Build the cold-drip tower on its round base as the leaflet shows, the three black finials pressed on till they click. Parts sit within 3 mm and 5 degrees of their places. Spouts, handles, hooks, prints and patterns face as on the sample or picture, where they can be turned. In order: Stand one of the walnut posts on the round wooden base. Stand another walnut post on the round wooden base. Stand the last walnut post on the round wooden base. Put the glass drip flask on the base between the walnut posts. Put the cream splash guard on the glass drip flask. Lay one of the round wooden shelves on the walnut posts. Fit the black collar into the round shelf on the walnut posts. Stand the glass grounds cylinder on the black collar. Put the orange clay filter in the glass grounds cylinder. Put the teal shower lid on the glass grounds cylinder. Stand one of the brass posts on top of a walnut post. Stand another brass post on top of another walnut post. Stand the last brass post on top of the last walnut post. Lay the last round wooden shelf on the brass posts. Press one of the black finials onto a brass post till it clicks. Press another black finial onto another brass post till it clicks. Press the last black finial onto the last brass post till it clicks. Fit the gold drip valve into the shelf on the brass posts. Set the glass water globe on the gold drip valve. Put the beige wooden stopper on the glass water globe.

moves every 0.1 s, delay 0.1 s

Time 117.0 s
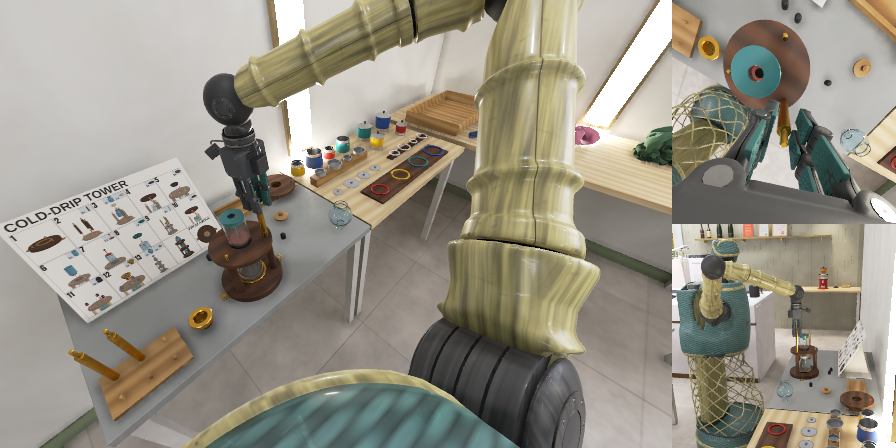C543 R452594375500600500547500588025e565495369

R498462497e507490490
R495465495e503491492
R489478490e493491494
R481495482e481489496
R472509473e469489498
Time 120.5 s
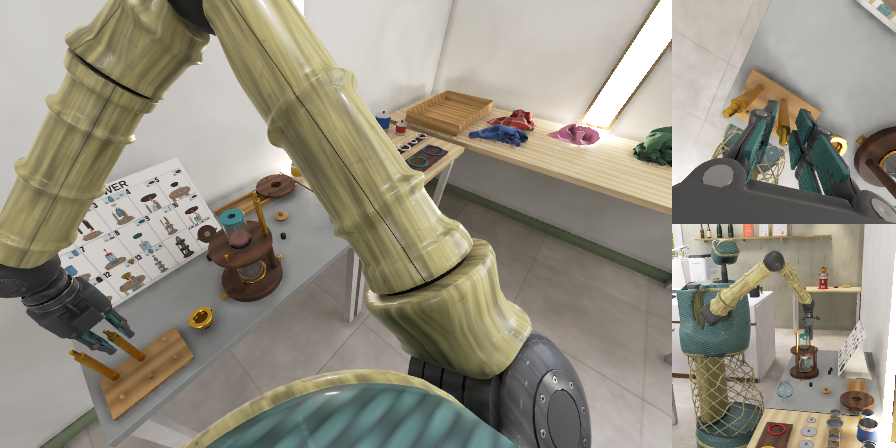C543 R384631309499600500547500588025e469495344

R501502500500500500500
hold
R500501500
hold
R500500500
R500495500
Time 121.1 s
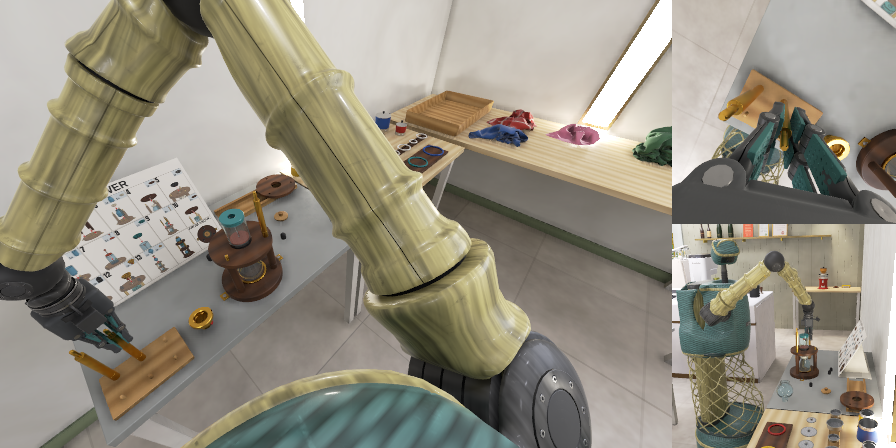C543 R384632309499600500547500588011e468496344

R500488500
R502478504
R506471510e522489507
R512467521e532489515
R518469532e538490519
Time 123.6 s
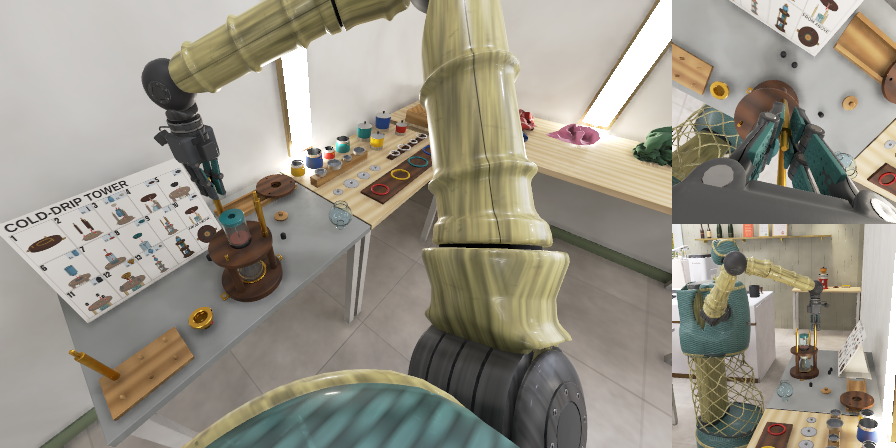C543 R424590382499600500547500588011e537492371

hold
R499499499
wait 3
R500501499
R500502498
R500503498
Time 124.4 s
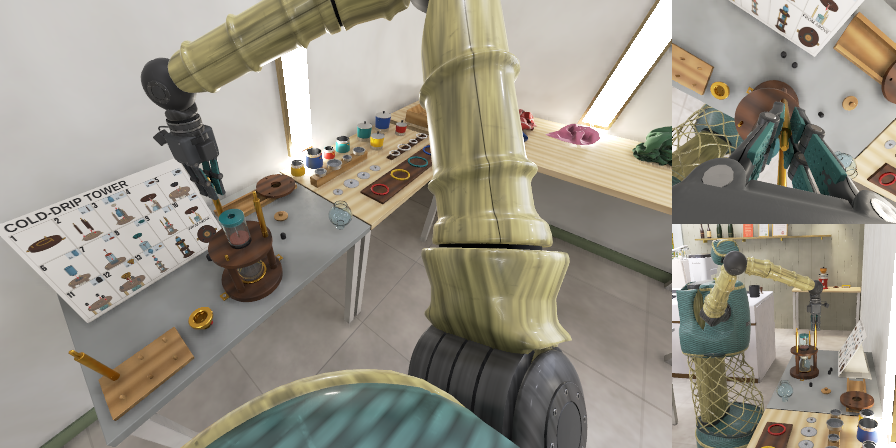C543 R424590382499600500547500588011e537492370

R500504499
R500505500
R500505500
R500505500
R500507499
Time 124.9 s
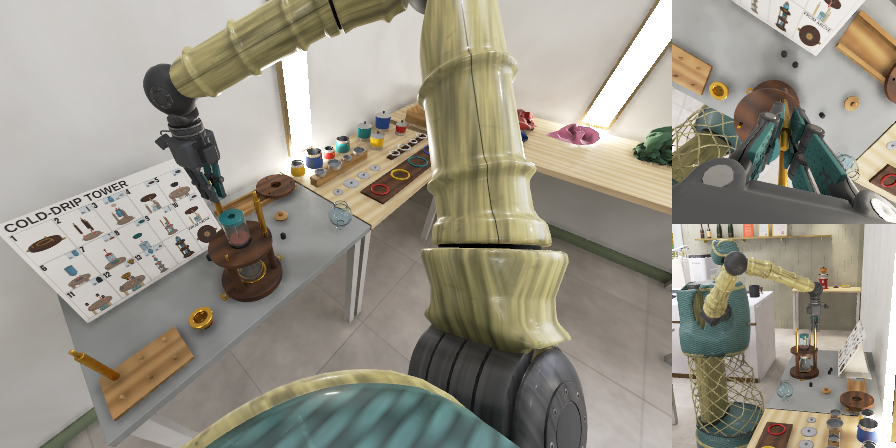C543 R424592381499600500547500588011e536493371

R500508500
R500508500
R500509500
R500510500
R500511500e498506505
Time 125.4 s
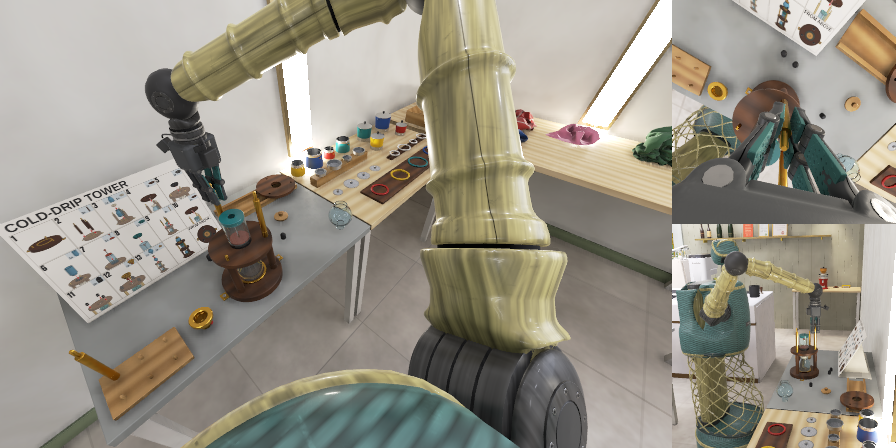C543 R424594381499600501547500588011e536493371

R500511500e498506505
R500510500e498505503
R500511500e498504503
R499500500
hold
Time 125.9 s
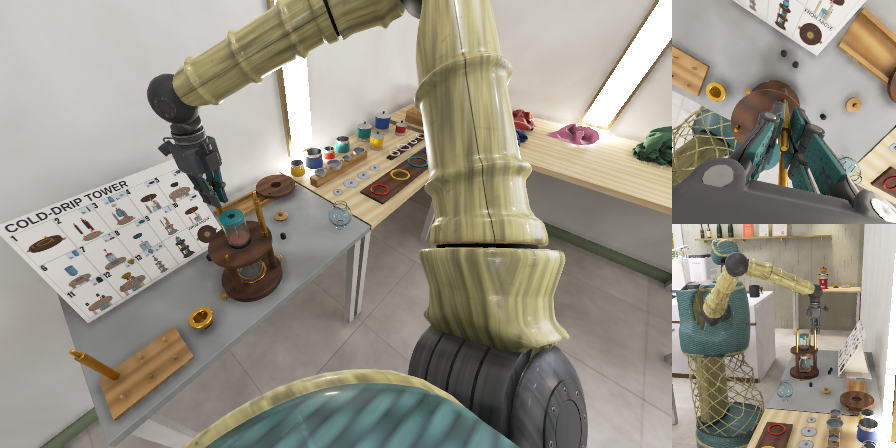C543 R424595382499600501547500588011e535494372

R500500500
hold
hold
hold
R500501500500500500514
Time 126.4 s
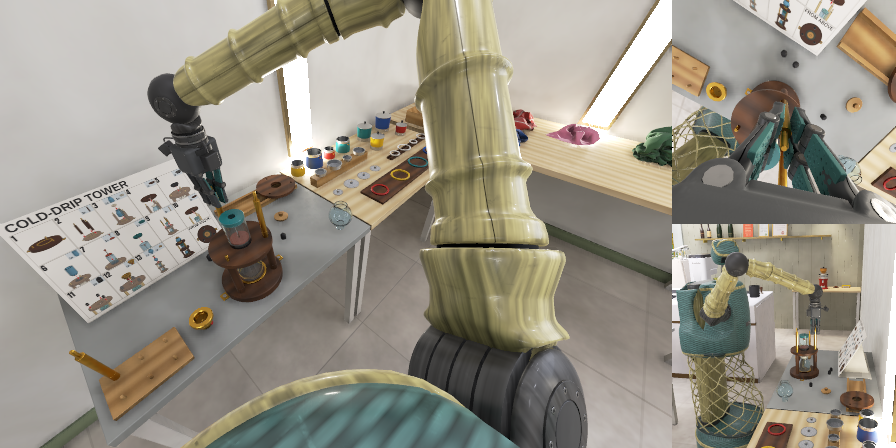C543 R424595381499600500547500588011e536494372

hold
hold
R500500499
R500499499
R500494499
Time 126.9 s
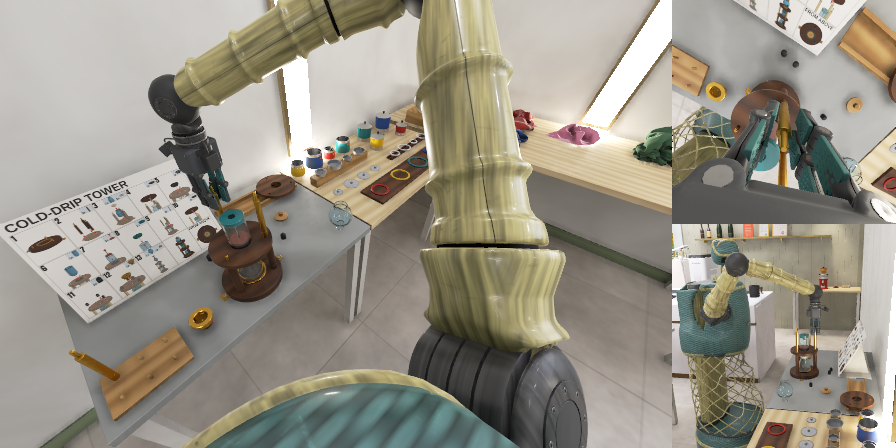C543 R424596381499600500547500588025e536494372

R500489500500500499500
R500477500
R499465499e508491493
R498460497e508490492
R496465494e503490491
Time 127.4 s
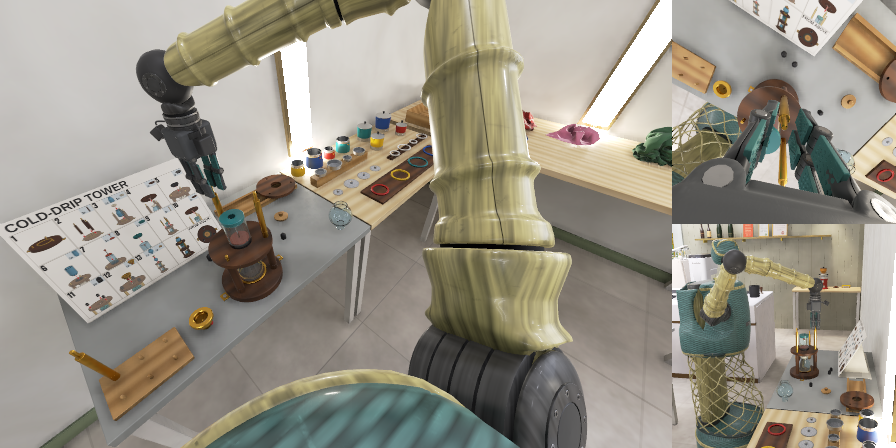C543 R424584381499600500547500588025e538491370

R490480484e494490491
R483496473500500500503e484492492
R478509464500500500503e476493492
R476516458e470494491
R474519456e466494490
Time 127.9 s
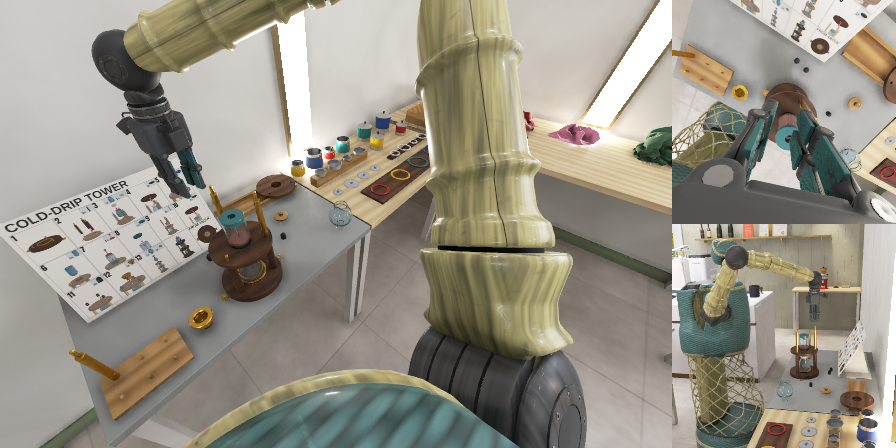C543 R418578371499600501547500588028e533486365

R474520456e465495490
R474520456e464497490
R475520456e463498489
R474520456500500500503e462499487
R475520456e461500485
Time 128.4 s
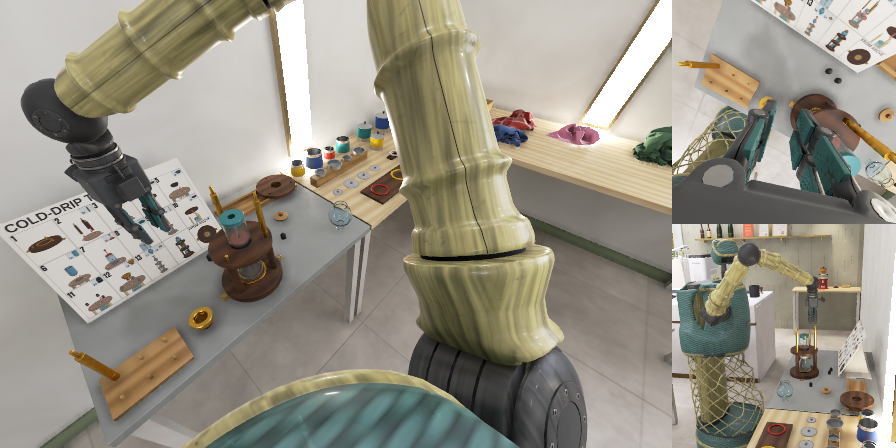C543 R404589347500600501547500588028e513483359

R475521456e461501484
R474520456e461502483
R475520456e460503482
R475520456e461504481
R474520456499500501503
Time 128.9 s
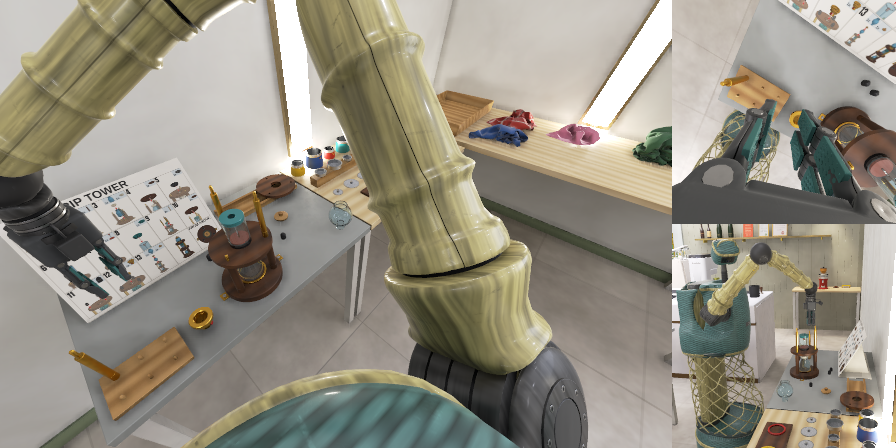C543 R389601321500600501547499588031e491484349

R474521457
R477522461e463509479
R481524465e466511482
R486521477e475510488
R493516489e485508494
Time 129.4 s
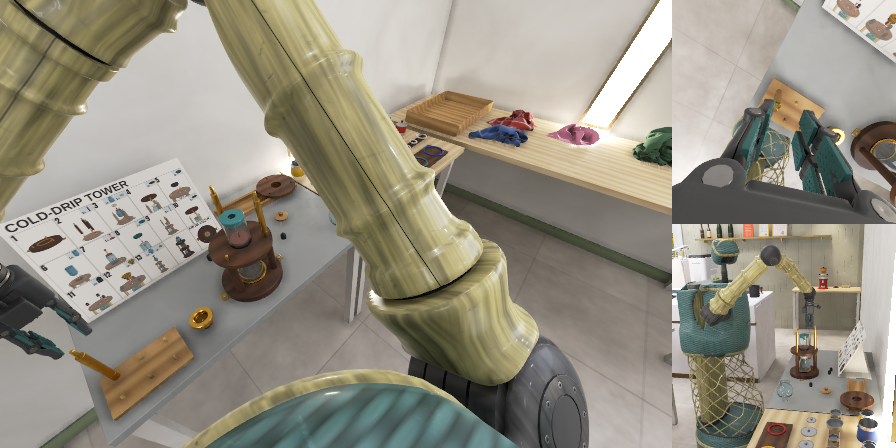C543 R377613300500600500547500588034e470488338

R499509497
R501504500
R500500500500500500500
hold
hold
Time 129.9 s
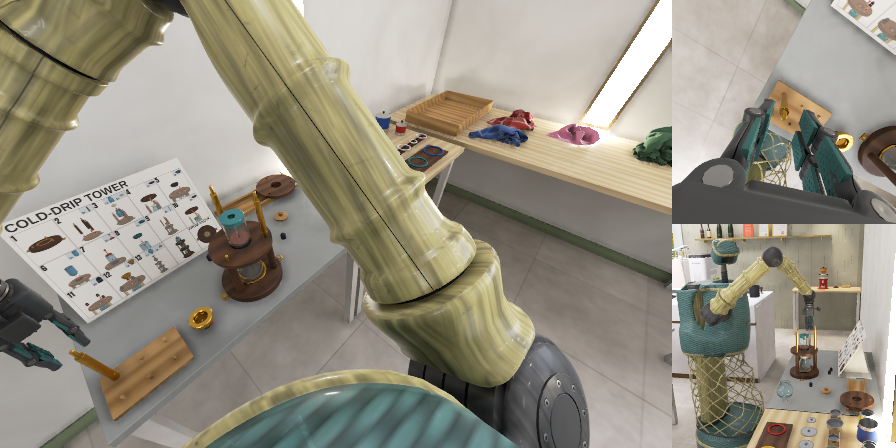C543 R375617298500600500547500588034e466490336

R500503500
R500507500
R500515500
R500522500
R500526500
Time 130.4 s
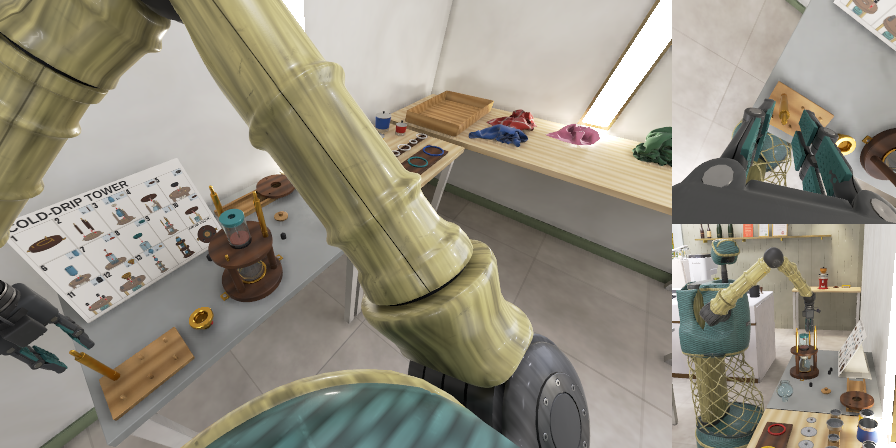C543 R375621298500600500547500588034e465491336

R500526500e488513501
R500521500
R500513501500500500466
R500506500
R500503499
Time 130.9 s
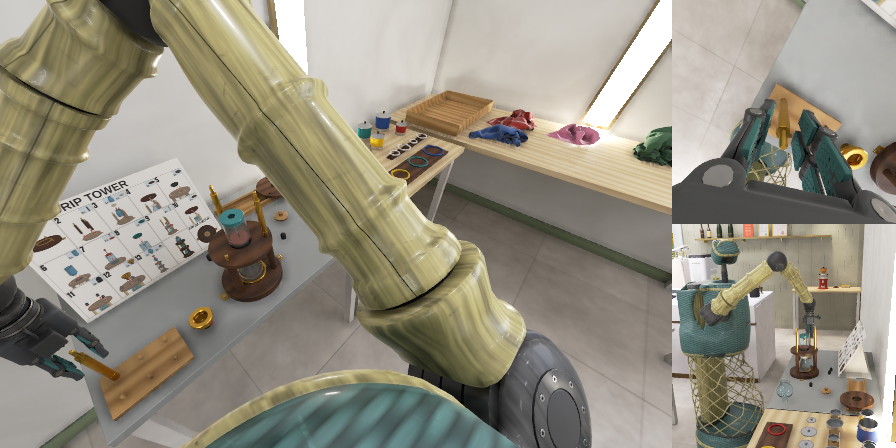C543 R375632299500600500547500588026e459497335

hold
hold
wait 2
R500497500
R501491500
R502481501
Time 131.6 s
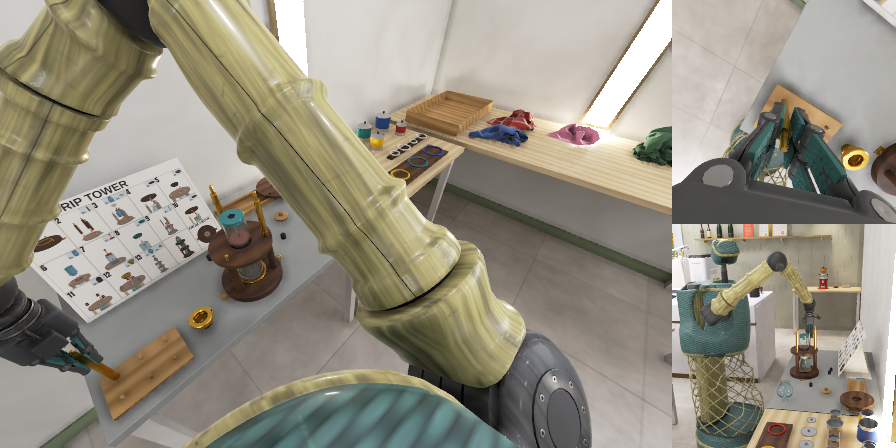C543 R375632298500600500547500588011e459497335

R505473504e517487505
R514470513e526484511
R523470523e536482517
R530471530e542483520
R533473532e545485521
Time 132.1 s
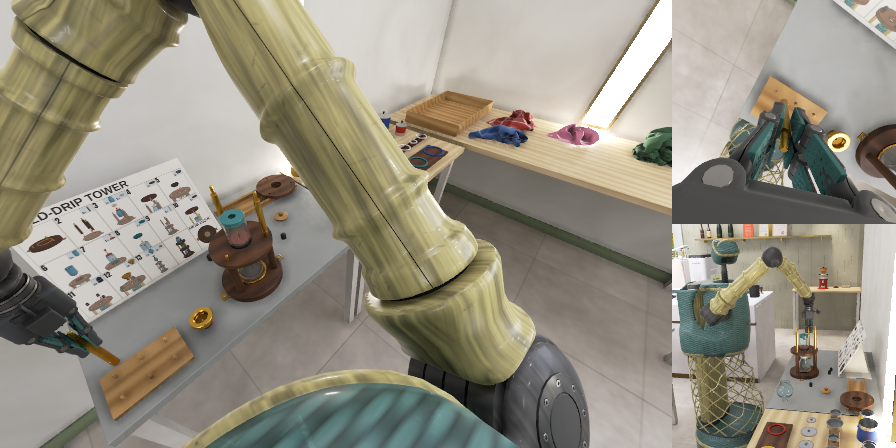C543 R381619304500600500547500588011e471489339

R534476532e546486520
R534477533e547488519
R534476534e548489518
R535476533e549491517
R535476533e549493515
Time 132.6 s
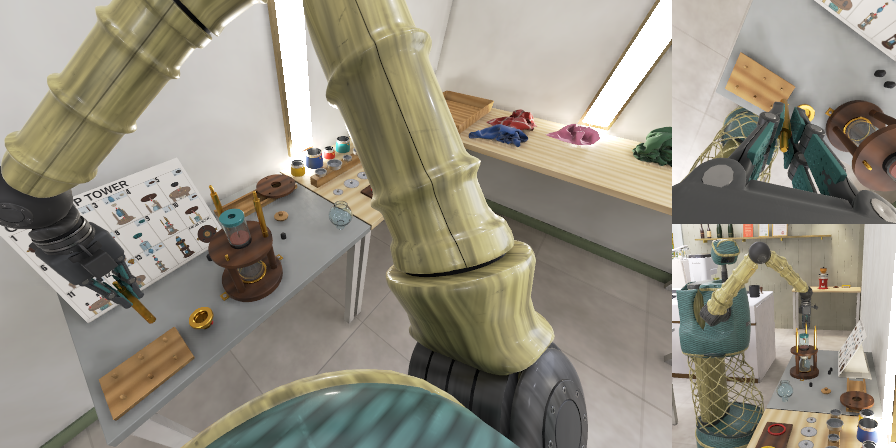C543 R399606321499600500547500588011e496482350

R534476533e550495513
R534476534e550496512
R534476534e550498510
R534477533e549500509
R534479533e548502508
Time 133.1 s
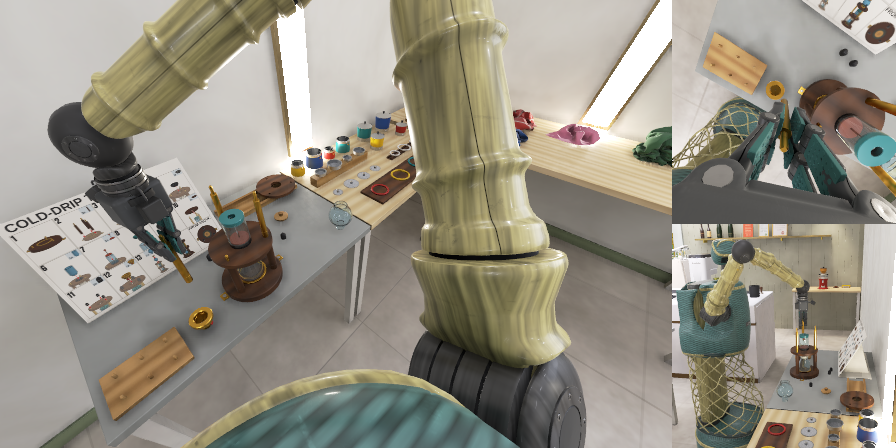C543 R418593339499600500547501588011e523480357

R531485530e541503507
R525494525e531505506
R516503516e517505505
R506509507
R501509502
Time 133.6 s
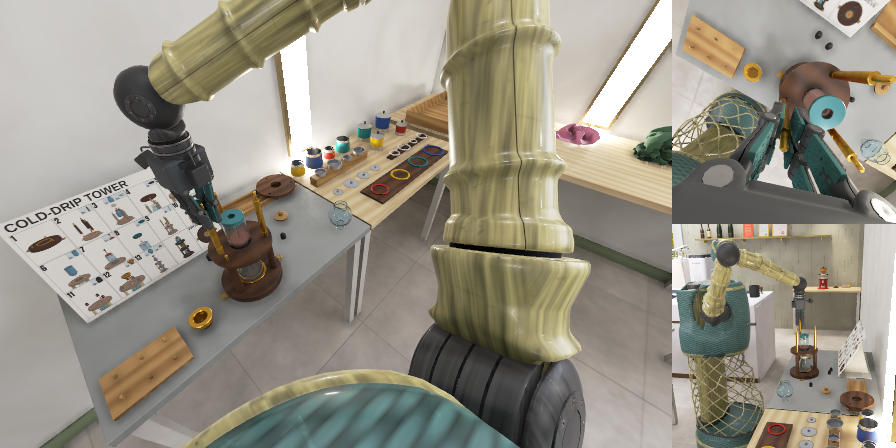C543 R432587353500600500547500588011e542482361

hold
hold
hold
hold
R500501499
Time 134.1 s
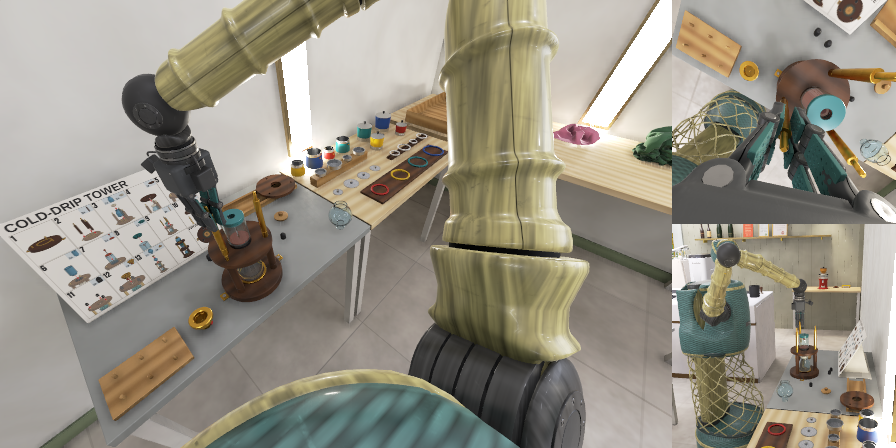C543 R433589354500600500547500588011e542482362

R500502499500500501500
R500503500
R500504500
R500505500
R499505499
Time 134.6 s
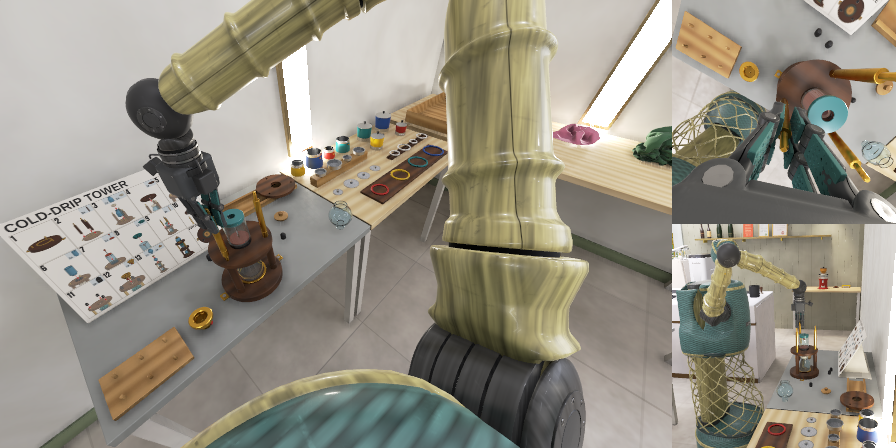C543 R433591354499600500547500588011e542483362

R500505499
R500506500
R500507500
R500508500
R500509500
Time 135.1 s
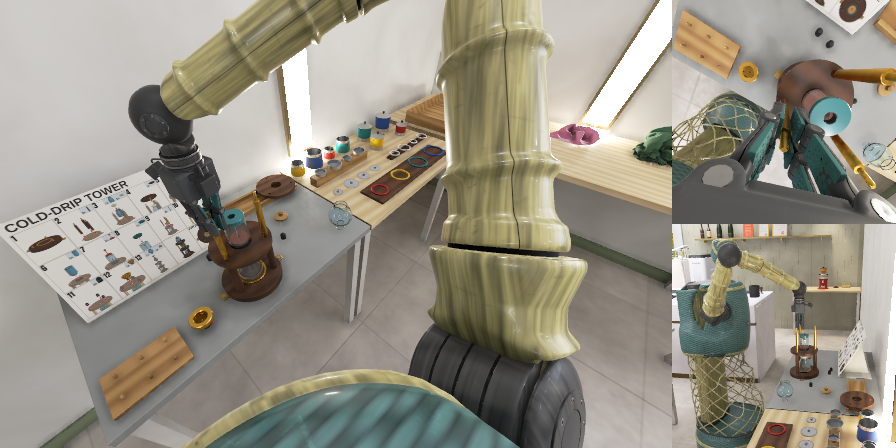C543 R433593354499600500547500588011e541483362

R500510500
R500510500
R500510500e497505505
R500509500
R500500500500500500500
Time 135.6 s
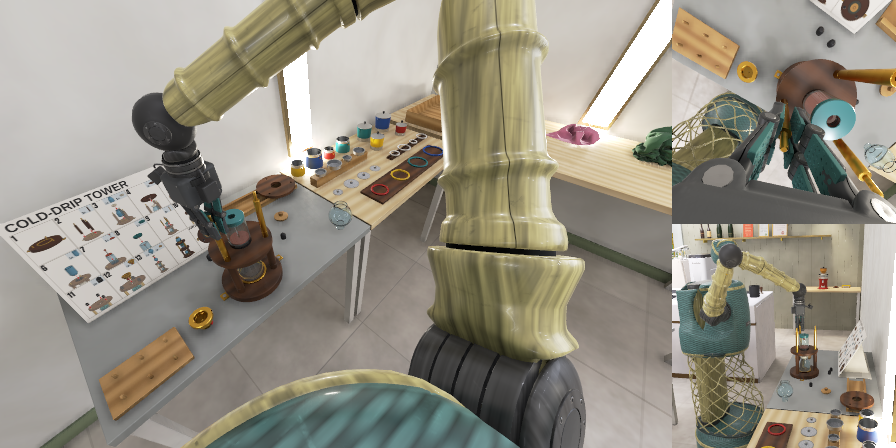C543 R432596354499600501547500588011e539484363

hold
hold
R500500500
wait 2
R500500500500500500514
hold
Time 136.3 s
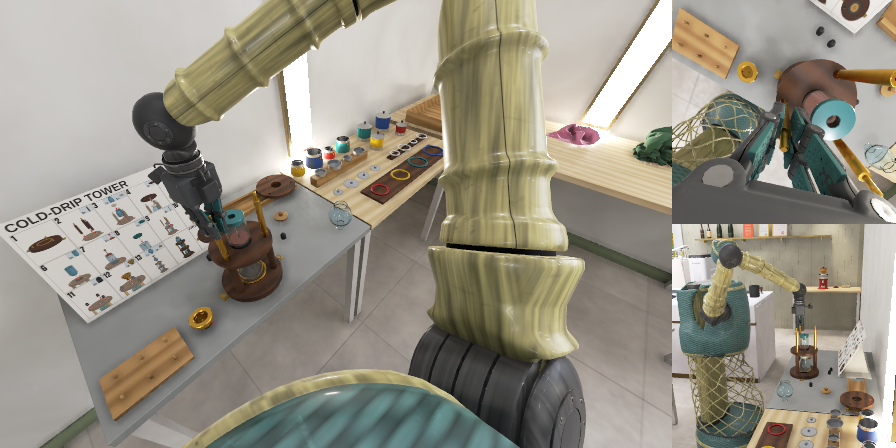C543 R433596354499600500547500588011e540484363

hold
hold
R500499500
R500494500
R500487500
R500475499
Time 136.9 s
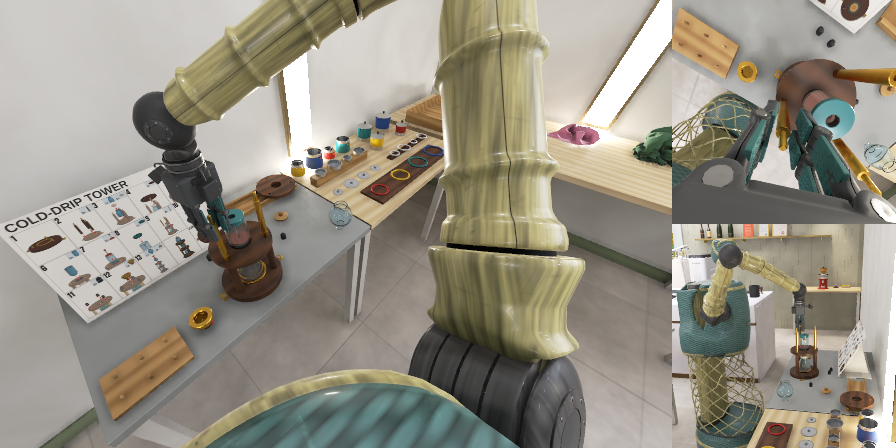C543 R433595354499600500547500588025e540484363

R499465500
R499464503e512493492
R499470509501500501505e512497496
R499480524502500502500e513503502
R499489539502500504505
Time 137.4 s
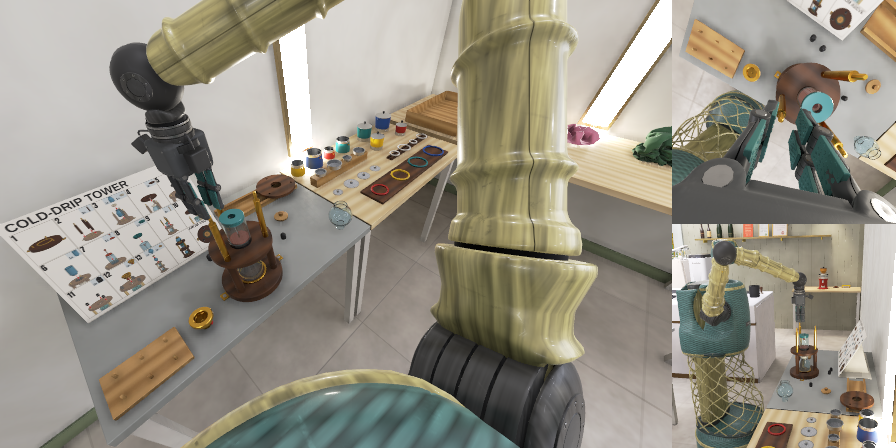C543 R432579356498600501547500588029e546480359

R498497545502500505500
R498501544503500505500
R498502532e506510509
R498501520502500502500
R499501509
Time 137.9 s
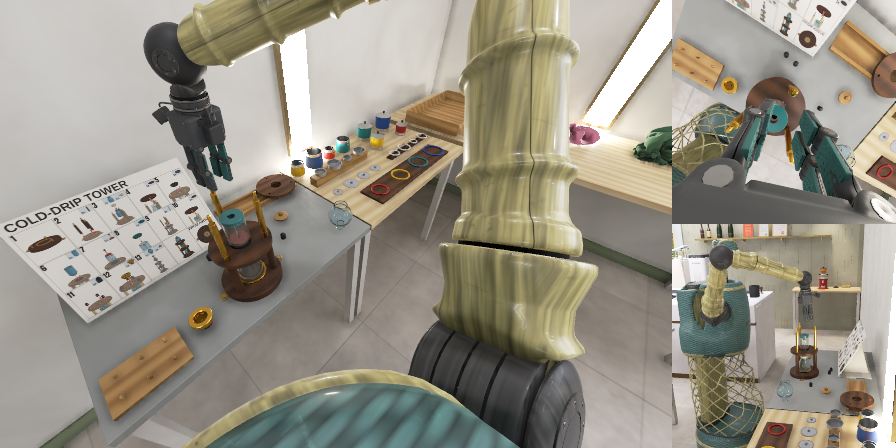C543 R432576376491600504547500588034e552485364

R500500503
hold
hold
R499501505501500501503
R499501513501500502506
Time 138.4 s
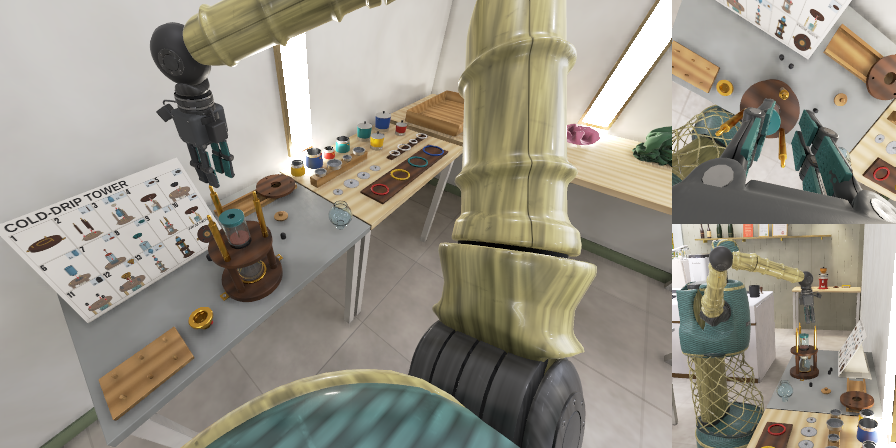C543 R432576379490599505547500588034e552486365

R499504526501500503500
R498507537502500504504e505513512
R498514545503500505500e505518515
R498521547503500505504e503520516
R498527546503500505500e501521516
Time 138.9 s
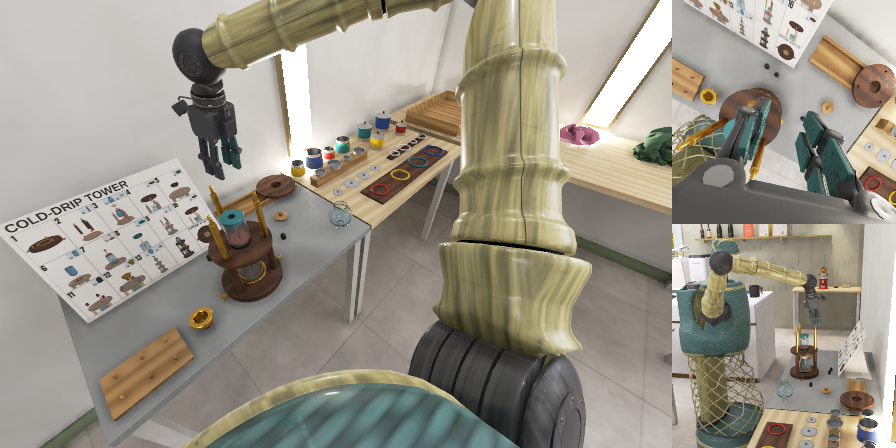C543 R431580395484598508547500588044e554492369

R497532543503500505503e500521516
R498535541503500505500e499522516
R498535540503501505503e498523516
R498534541504501505500e498524516
R498535541504500505504
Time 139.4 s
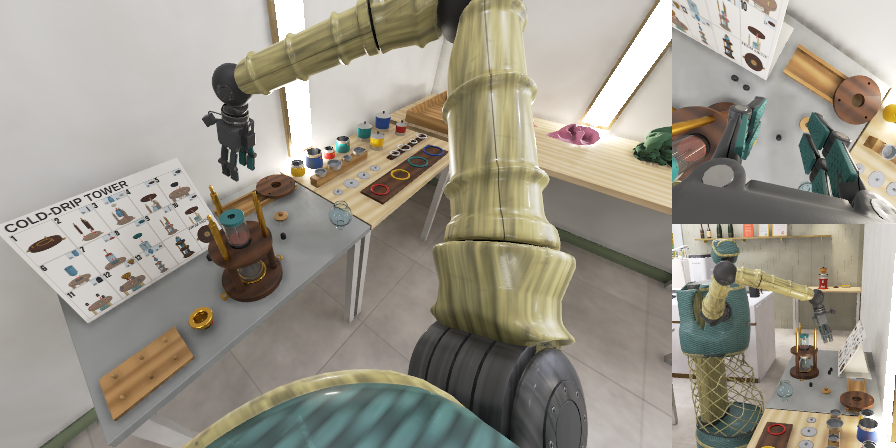C543 R430595416476596512547500588054e553504378

R498535540503500505500
R498535540503500505503
R498535541503500505500
R498535541503500505504e495531515
R498535540503500505500
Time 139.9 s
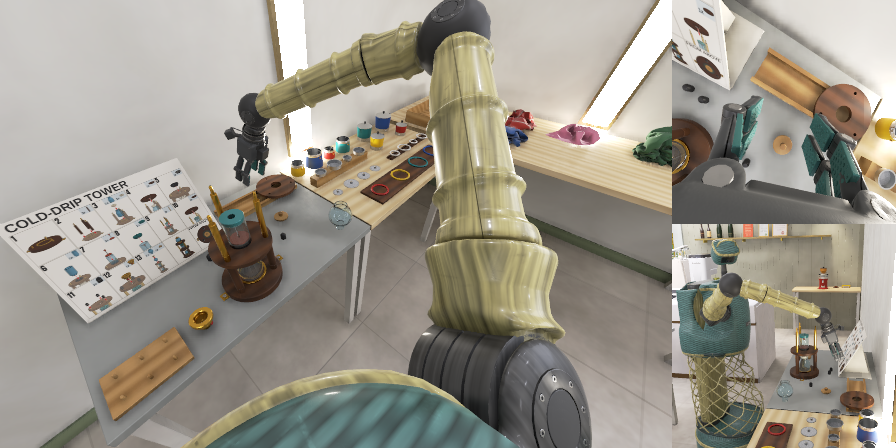C543 R429615440468593517547500588062e550518386

R498535541503500505503
R498534541503500505500
R498534540503501505503
R498532537503501505500e493534511
R498528532503500505500
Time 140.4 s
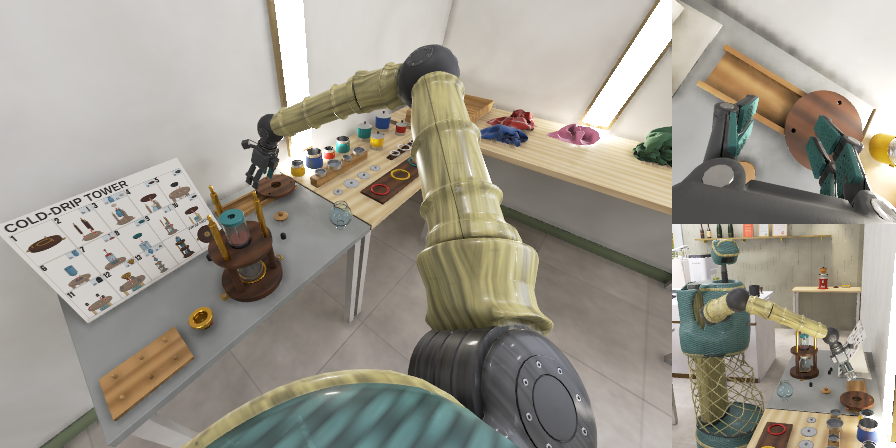C543 R428634463460589521547500588073e545535393

R498520523503500504500
R498512514
R498504505
hold
hold
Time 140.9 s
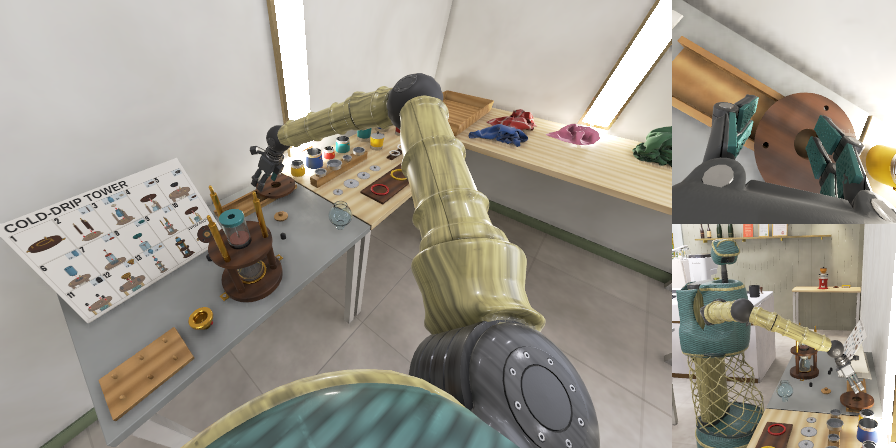C543 R428644474456587524547500588073e543546396

hold
R500504500
R500508499
R500515499
R499520499
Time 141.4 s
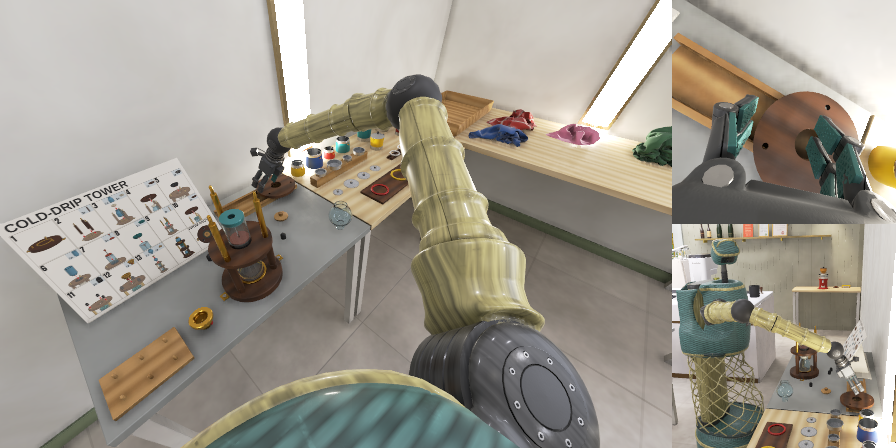C543 R427646474456586524548500588073e542546397

R500517499
R500509499500500501476
R500504499
hold
hold
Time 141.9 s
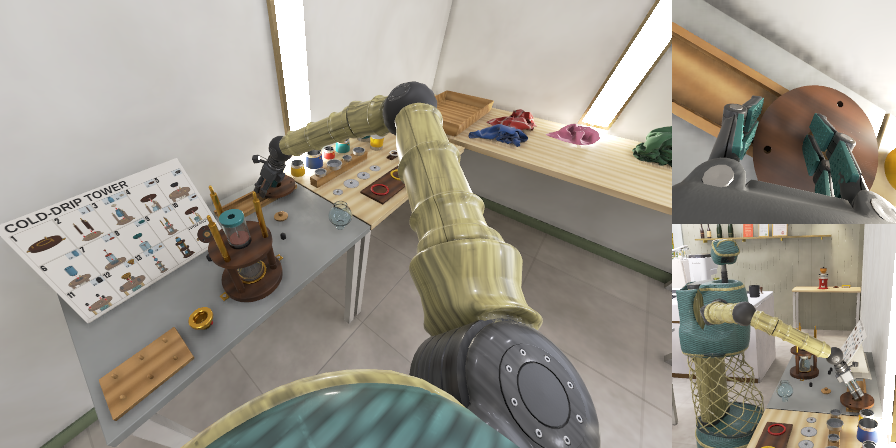C543 R427652474455586524548500588061e541550398

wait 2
R500500500
R500495500
R500486498e504494499
R499473488e509483496
R500462477e513471493
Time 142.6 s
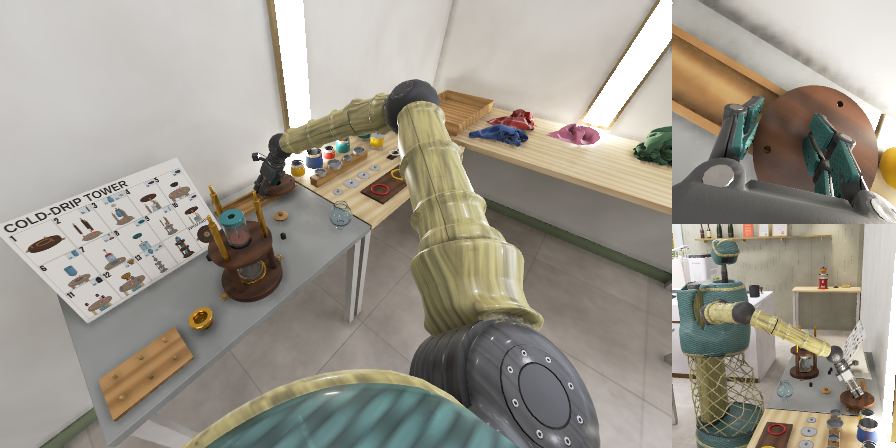C543 R428650473455586524548501588061e542549397

R500457467e515463490
R500458461500499499500e516462488
R500460459e515463487
R500461458e515465486
R500461457e515466485
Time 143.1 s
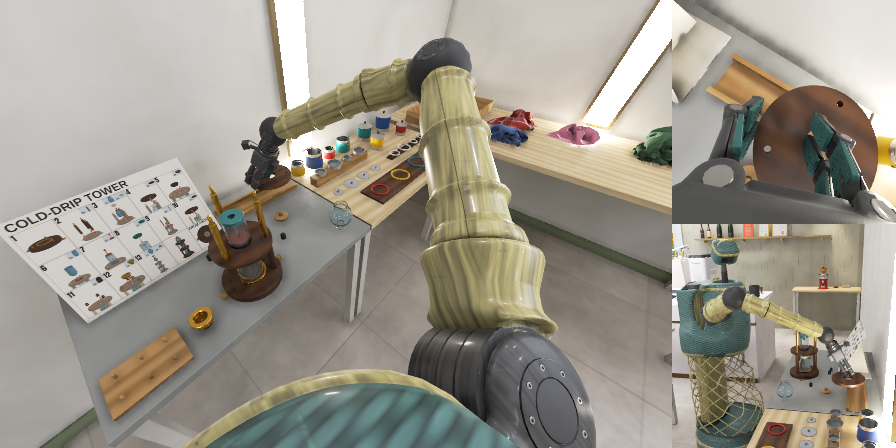C543 R428628454455586524547500588061e550530392

R500461457e514467484
R500460457e514469483
R500461457e514471483
R500461457e513471482
R500461457e512472482
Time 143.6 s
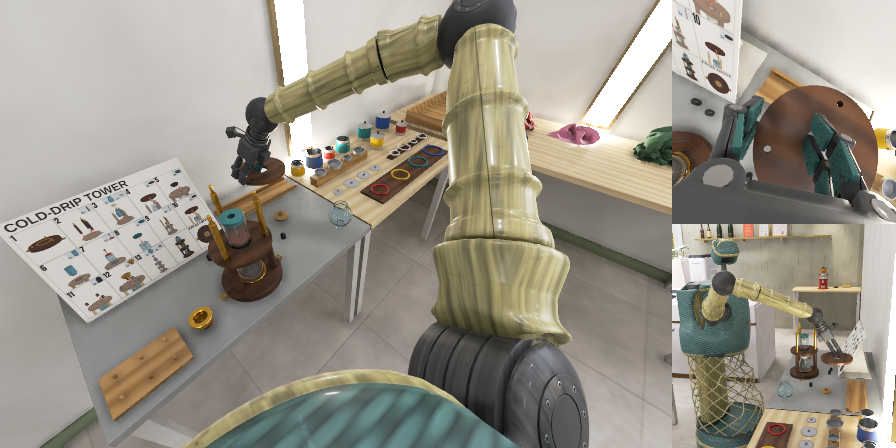C543 R428610434455586524547500588061e558513383

R500461457e512474482
R500461457e511475481
R500461457e511476481
R500461456e510477481
R499464454e509477480
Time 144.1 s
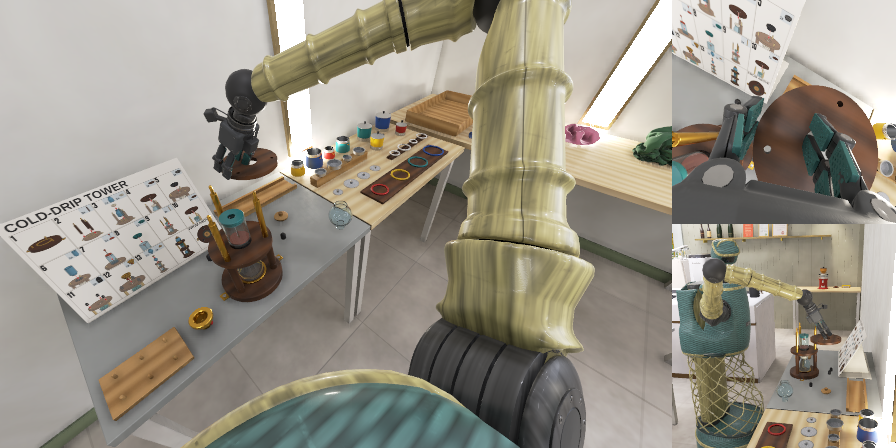C543 R428587409455586524547500588061e564499373

R499469452e506478480
R500476448e504478480
R500483446e502478479
R500490444500499500500e498478479
R500495443e495479480
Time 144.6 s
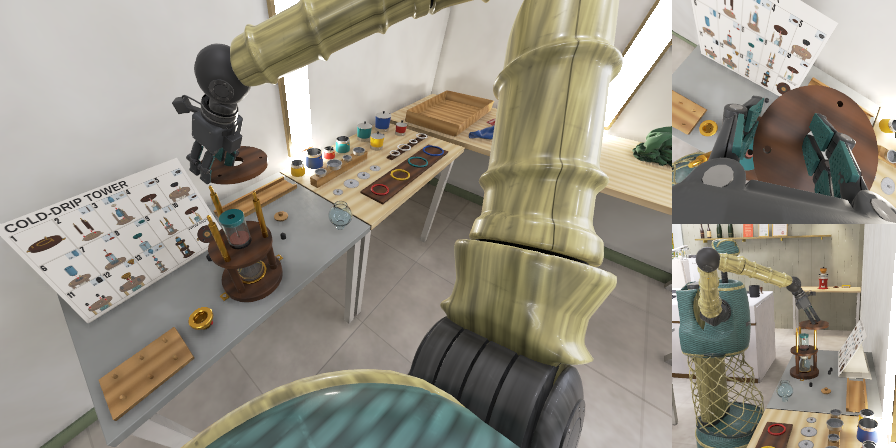C543 R428574382455586524547500588061e567487362

R500500447e492480481
R500505455e490483484
R500510472e490490491
R500511487e493496497
R499508496e495500501
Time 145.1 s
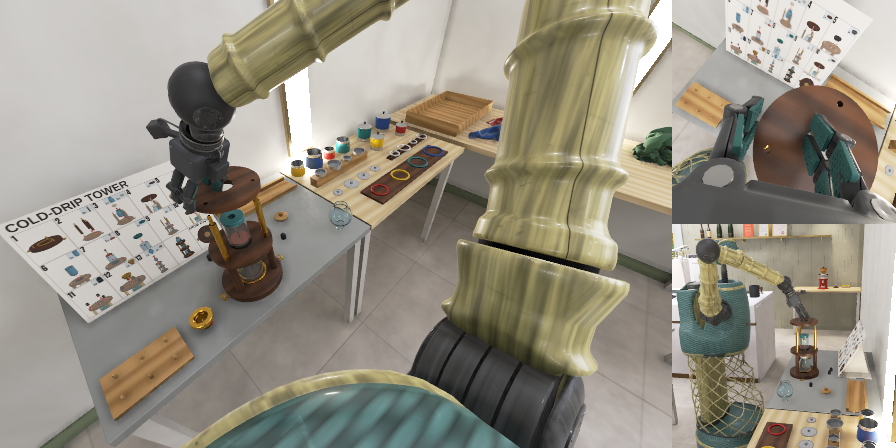C543 R429577360455586523546500589061e564477353

hold
hold
hold
R500500500
R500502500
